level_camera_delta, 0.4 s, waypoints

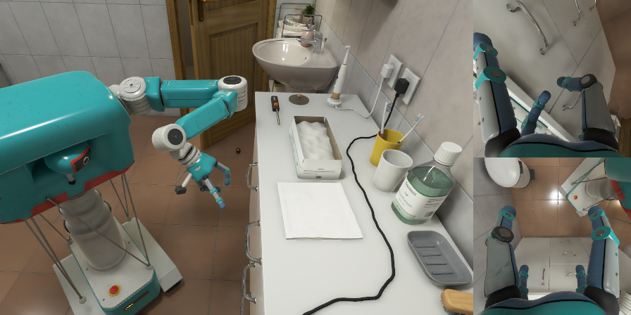R -481 376 281, 0 100 0, 73 0 68, 126, tips 0 -73 123, 72 0 123, 0 72 123, -72 0 123. L -30 580 561, 64 77 -3, -76 63 -16, 18, tips 0 19 120, 95 0 110, 0 -12 118, -95 0 110. Camera 1402, 1 64 77, 100 -2 0

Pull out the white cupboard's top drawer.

R500500501500500500500 L507570395515513470516t500504503i501500498m500488505r499500498
